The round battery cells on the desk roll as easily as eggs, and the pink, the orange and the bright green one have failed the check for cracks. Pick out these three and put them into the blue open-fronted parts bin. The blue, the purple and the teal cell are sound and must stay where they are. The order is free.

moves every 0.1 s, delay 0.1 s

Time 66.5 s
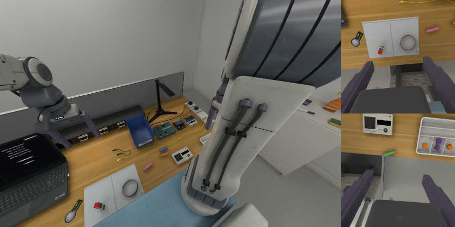C542 R552604344500600500587500550080e527506285 L421590312500600500587500550080e442506244

hold
R500502500 L500502500
R500508500e500508500 L500508500e500508500
R500516500e500517500 L500516500e500517500
R500525500e500525500 L500525500e500525500
R500531500e501528502 L500531500e500528501
R500533500e501528502 L500533500e500528501
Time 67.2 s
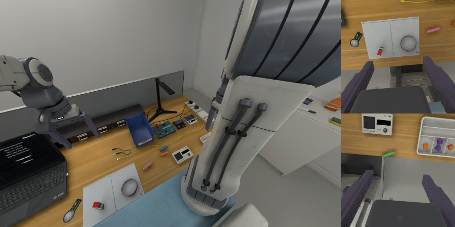C542 R554604345500600500587500550080e529505286 L423591313500600500587500549080e443506246

R500532500e501528502 L500532500e500528501
R500529500e500528500 L500529500e500528500
R500528500e500528500 L500528500e500528500
R500527500e500528499 L500527500e500528500
R500527500e500528500 L500527500e500528500
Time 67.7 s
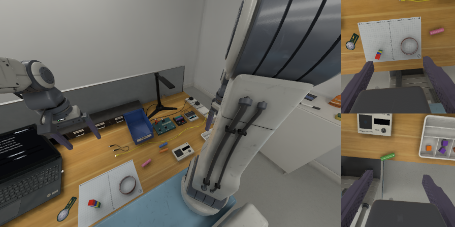C542 R550609339500600500587500550080e525509281 L418595307500600500587500550080e438510240

R500527500e500528499 L500527500e500528500
R500523500e499528497 L500523500e500528498
R500516500e498522496 L500516500e501522498
hold
hold
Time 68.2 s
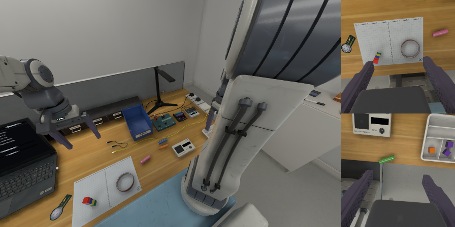C542 R553602342500600500587500549080e527503283 L421589312500600500587500549080e441504244

hold
hold
R500511496498507499460
R500521492497515499500
R500530489495521498500
R500532488495523498500
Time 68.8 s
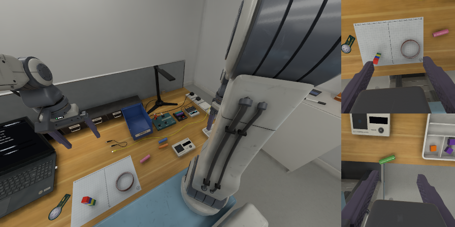C542 R552609341501600498591500541040e528507285 L421591311500600500587500549080e441507243

R499533488495524498500
R499533488495524499500
R499533488495524499500
R499533488494524499500
R499533489495524500500
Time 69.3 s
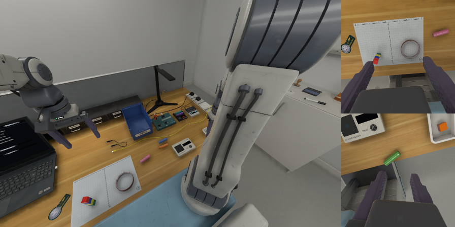C542 R552622336501600490600500508040e532508295 L421591311500600500587500549080e441507243

R499533489495523500500
R499533490495523500500
R498533490494523501500
R498533491494524501500
R498533491495524502500
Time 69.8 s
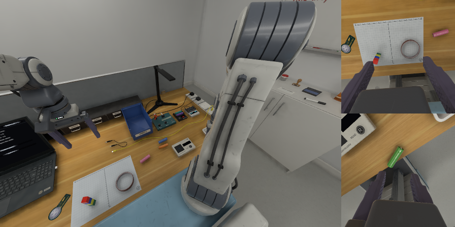C542 R551636332496598483597500475040e538513307 L421591311500600500587500549080e441507243

R498533492495524502500
R498533493496523502500
R498533494496520502500
R498530495497516502500
R499521497
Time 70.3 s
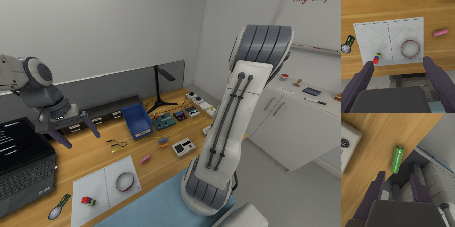C542 R551650329486597479584500445040e547521319 L421591311500600500587500549080e441507243

hold
R500504499
hold
hold
R500500500
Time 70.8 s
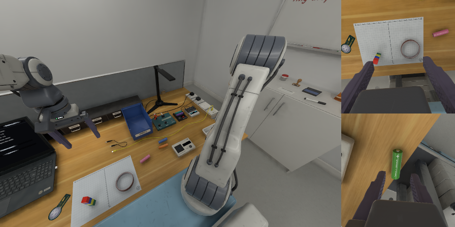C542 R550654328484596479580500441040e549523321 L421591311500600500587500549080e441507243

R499504501
R498511501
R497518501
R497522500
R496522498
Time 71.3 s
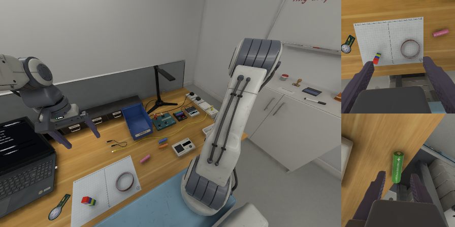C542 R550658329484596479581500441040e550525324 L421591311500600500587500549080e441507243

R497519497
R497516497
R498512498
R498509498
R499505499
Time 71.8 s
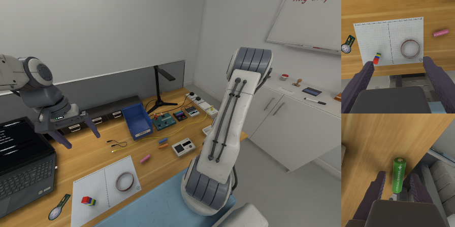C542 R549665328484596478581500441040e552531330 L421591311500600500587500549080e441507243

hold
hold
R500500500500500500473
hold
hold
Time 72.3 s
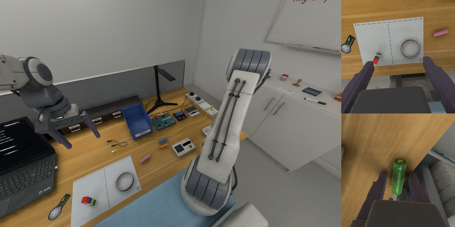C542 R548666327484596479581500441020e553532331 L421591311500600500587500549080e441507243

hold
hold
R500499500500500500494
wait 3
R499487501500500500505
R498472501500501500500
R496453503501502499500
R494441504501504499500
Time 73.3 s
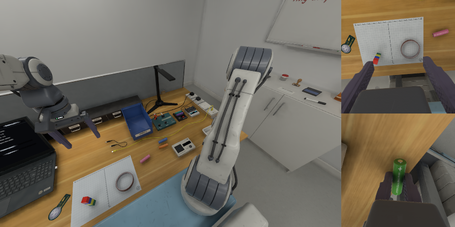C542 R548662328484596479580500441017e551529328 L421591310500600500587500549080e441507243

R488436507501505499500
R481436512501506499500
R470444519501506499500
R459454527501506499500
R449467532501506500500
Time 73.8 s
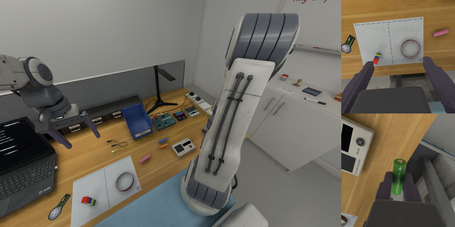C542 R543638332485597482576499435017e537513308 L421591311500600500587500549080e441507243

R444478536502506500500
R441487538502506500500
R439494539502506499500
R438498539501506499500
R438500539502506499500
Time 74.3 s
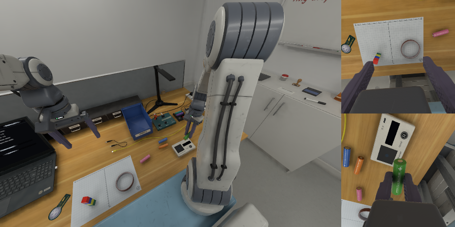C542 R518628347486598485570499429017e525512308 L421591311500600500587500549080e441507243

R438501540502506500500
R438501540502506500500
R438501540502506500500
R438501540502506499500
R438501540502506499500
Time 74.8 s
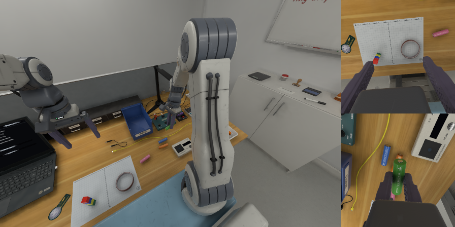C542 R493628363487598488564499423017e514518319 L421591311500600500587500549080e441507243

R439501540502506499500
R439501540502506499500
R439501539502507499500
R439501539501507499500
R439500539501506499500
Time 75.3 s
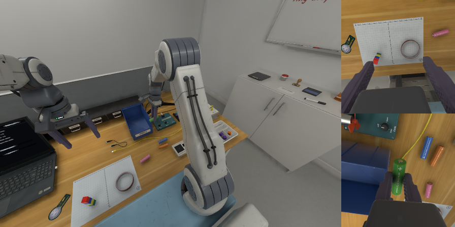C542 R468628380488599491557500418017e500529329 L421591311500600500587500549080e441507243

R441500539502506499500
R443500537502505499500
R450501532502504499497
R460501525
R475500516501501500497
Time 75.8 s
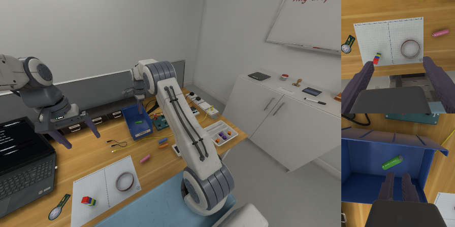C542 R447628394490599493551499414009e489544338 L421591311500600500587500549080e441507243

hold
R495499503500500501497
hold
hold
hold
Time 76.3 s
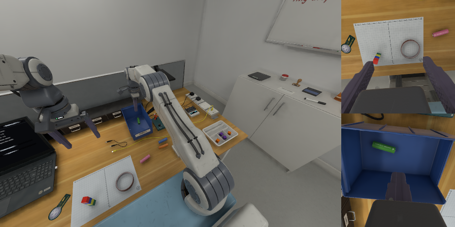C542 R440628398490599493551500414000e485552341 L421591311500600500587500549080e441507243

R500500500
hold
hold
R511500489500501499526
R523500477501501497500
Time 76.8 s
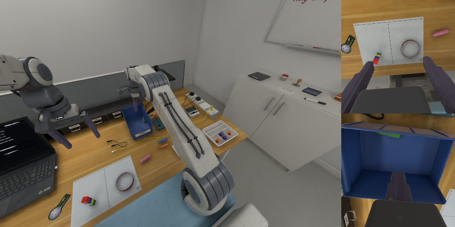C542 R440628398489599494551500414000e486552341 L421591311500600500587500549080e441507243

R535500465501502496500
R542500458501502495500
R546501454501502495500
R548501452501502495500
R548503451501502495500
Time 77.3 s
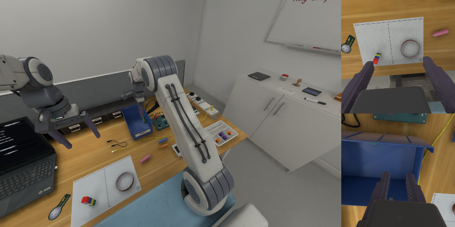C542 R453629385494600495548499412026e492534331 L421591311500600500587500549080e441507243

R548505451501502494500
R547509451501502494500
R546514453501503494500
R544523456500503494500
R540532460500503494500
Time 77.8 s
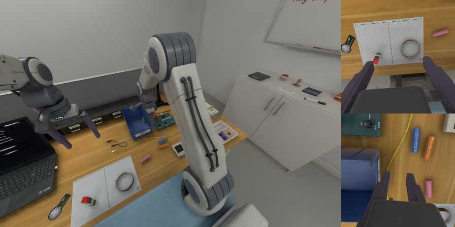C542 R473631365501600498545497411026e501521318 L421591311500600500587500549080e441507243

R533542467500502495500
R525548475501502495500
R517547484
R510540490500501497500
R505526495
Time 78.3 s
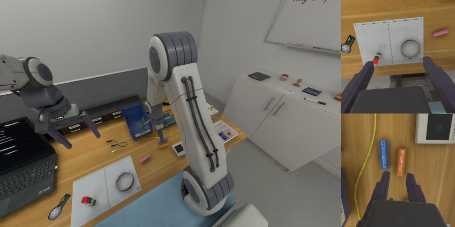C542 R486648352508600498542495409026e500522320 L421591311500600500587500549080e441507243

hold
R500505499
hold
hold
hold
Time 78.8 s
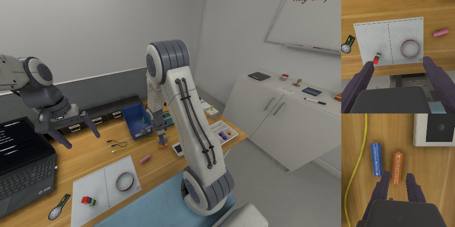C542 R487655351510600498542494409026e497526324 L421591311500600500587500549080e441507243

R500506500
R501513501
R501519501
R501521500
R501520500
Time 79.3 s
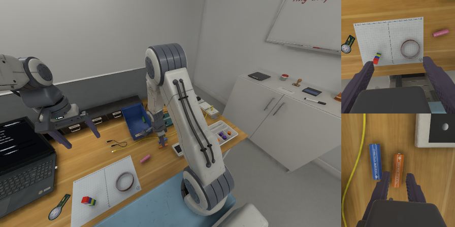C542 R487659351510600498542494409026e496528326 L421591311500600500587500549080e441507243

R501517500
R501513500
R501510500
R501506500501499500500
hold
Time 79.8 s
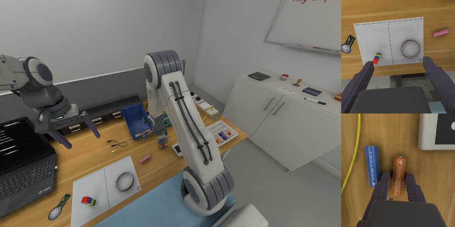C542 R487665351510600498542494409026e494533330 L421591311500600500587500549080e441507243

hold
R500500500500500500487
hold
hold
hold
R500500500500500500494
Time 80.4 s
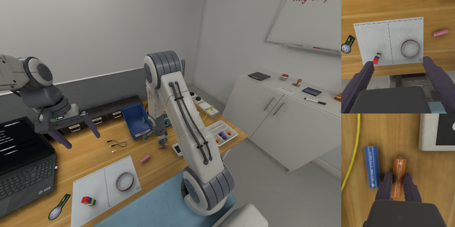C542 R487666351510600499542495409017e494533331 L421591311500600500587500549080e441507243

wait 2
R499487501500500500505
R498472502
R496453503500499500500
R494442504501498501500
R489436508
R482436513501498501500
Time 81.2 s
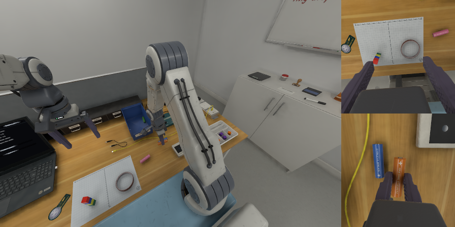C542 R486653352509600499543495410017e498525323 L421591311500600500587500549080e441507243

R471443522501498500500
R462454530501497500500
R453467537501497500500
R448478540501497501500
R445488542
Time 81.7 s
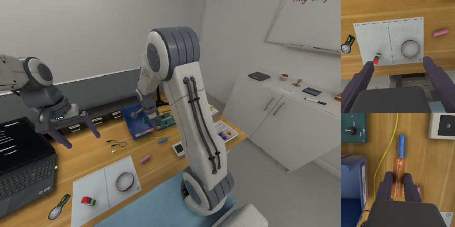C542 R472630363509600501546497411017e498521317 L421591311500600500587500549080e441507243

R444494543502498501500
R444498544502498501500
R445499542502497501500
R452500537
R461500530
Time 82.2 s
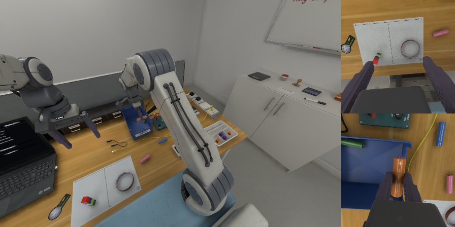C542 R450628381508600503549499413017e485536328 L421591311500600500587500549080e441507243

R475500519
hold
hold
hold
hold
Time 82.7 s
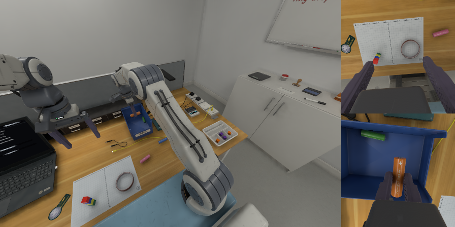C542 R442628387508600504550499413017e481542331 L421591311500600500587500549080e441507243

hold
R501511501
R501523501
R502536501
R502543501
R502549501
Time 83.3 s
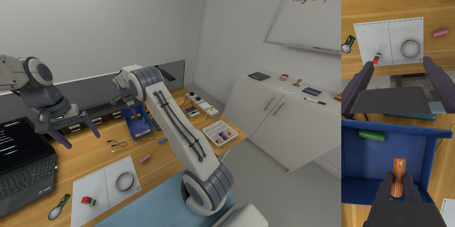C542 R442634387508600504550499413017e481544332 L421591311500600500587500549080e441507243

R502552501
R502550501
R502545501
R502538501
R501531501
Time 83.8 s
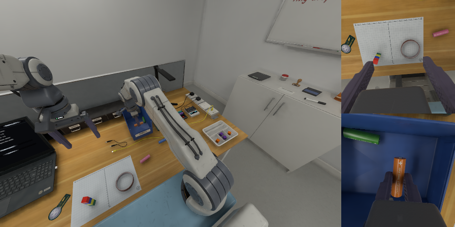C542 R443654388508600504550499413017e478554336 L421591311500600500587500549080e441507243

R501523501
R501517500500500501515
R501510500500500501508
hold
R500501500500500500496
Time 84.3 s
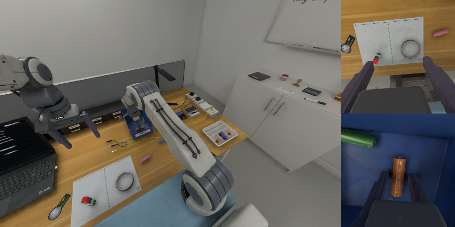C542 R443664388507600504550500413032e477559338 L421591311500600500587500549080e441507243

hold
hold
hold
hold
R499488500 L488500493
R499474499500500500497 L475500485
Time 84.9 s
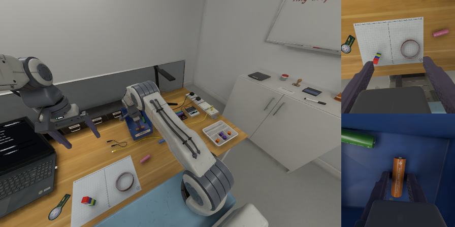C542 R443664388507600504550500413028e477559338 L421591311500600500587500549080e441507243

R498457499500499500500 L461500477
R499448495 L456500474
R502445485499498500500 L458500476
R507449472499496500500 L465499479
R513463457498495500500 L477499486
